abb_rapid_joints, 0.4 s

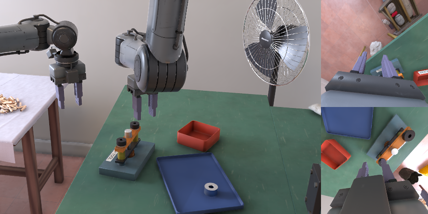R joints -4 -2 -33 89 48 -85 117, 349 -82 138, 0 0 -100, -74 67 0, 40. L joints -12 5 -10 101 -55 -87 -66, 310 145 155, 1 0 -100, 75 -66 1, 44. Torso joints 699. Base. Camera -756 -457 702, 87 26 -42, 30 -95 3
T_ROB_R: MoveAbsJ [-4.1,-1.9,-33.4,88.8,48.4,-84.8,117.0], vmax, fine, tool0;
T_ROB_R: g_MoveTo 40.1;
T_ROB_L: MoveAbsJ [-12.0,4.5,-9.9,101.3,-55.4,-87.1,-65.6], vmax, fine, tool0;
T_ROB_L: g_MoveTo 44.1;
Set_torso [698.9];
Set_base [0.0,0.0,0.0];

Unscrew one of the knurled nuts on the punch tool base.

T_ROB_R: MoveAbsJ [-3.6,-8.6,-33.4,83.1,60.5,-79.6,130.9], vmax, fine, tool0;
T_ROB_L: MoveAbsJ [-13.7,5.9,-6.9,103.0,-69.0,-85.7,-97.3], vmax, fine, tool0;
